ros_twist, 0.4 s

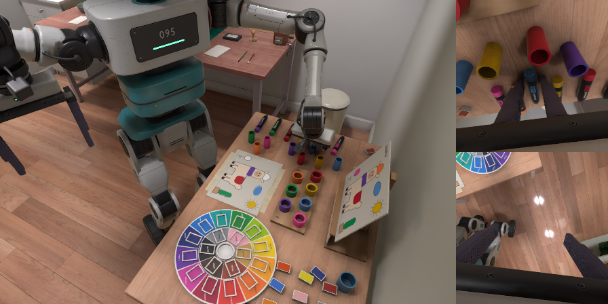R 336 -381 337, 0 0 -100, 0 -100 0, 128. L 456 369 17, -20 47 -86, -92 -40 0, 31. Base. Camera 912 -332 759, -59 41 -70, 59 81 -2

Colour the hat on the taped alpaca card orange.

right_twist: {linear: {x: 0.000, y: 0.000, z: 0.000}, angular: {x: 0.00, y: 0.00, z: 0.00}}
right_gripper: {position: 0.128}
left_twist: {linear: {x: -0.001, y: 0.006, z: 0.030}, angular: {x: -0.02, y: -0.10, z: 0.15}}
left_gripper: {position: 0.031}
cmd_vel: {linear: {x: 0.000, y: 0.000}, angular: {z: 0.000}}
